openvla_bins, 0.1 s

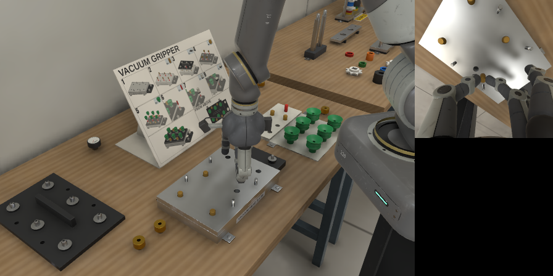R 83 81 988, 0 83 56, -5 -56 83, 8, tips 0 -19 175, 30 95 176, 0 13 178, -30 95 176. Base. Camera 1510, 0 -83 -56

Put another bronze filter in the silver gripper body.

125 133 126 128 128 128 0 128 128 128 128 128 128 128 128 128 128 128 128 128 128 128
